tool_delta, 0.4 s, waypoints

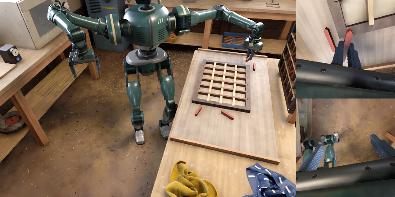R -345 645 936, 0 100 0, -98 0 -20, 110. L 643 829 1304, 1 100 0, -70 1 72, 11. Base. Camera 1715, -3 67 75, 100 5 0

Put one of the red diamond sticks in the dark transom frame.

R500500499 L647537500499501532489 B500500500
